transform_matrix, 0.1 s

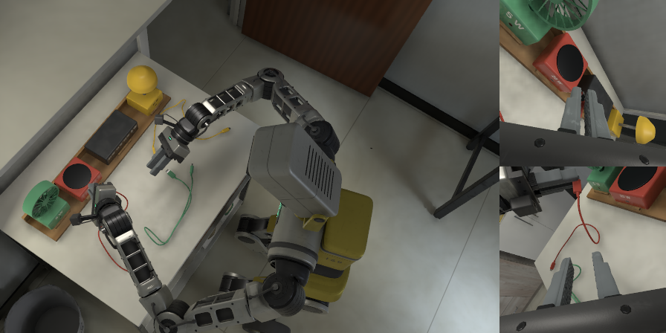R 493 -52 174, 43 73 -54, 57 -68 -46, 26. L 633 64 173, 64 -50 -58, 9 -71 70, 7. Base. Camera 214 473 1516, 0 -42 -91, -96 -27 12
right matrix: 0.699 0.572 0.429 0.493 0.111 -0.679 0.726 -0.052 0.707 -0.459 -0.538 0.174; gripper: 0.026
left matrix: 0.764 0.087 0.639 0.633 0.499 -0.707 -0.501 0.064 0.408 0.702 -0.584 0.173; gripper: 0.007
base: 0.000 0.000 0.000

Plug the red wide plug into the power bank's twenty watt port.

right matrix: 0.717 0.497 0.488 0.519 -0.039 -0.671 0.741 -0.073 0.696 -0.550 -0.462 0.154
left matrix: 0.786 0.012 0.619 0.627 0.432 -0.727 -0.534 0.030 0.443 0.687 -0.576 0.153; gripper: 0.000
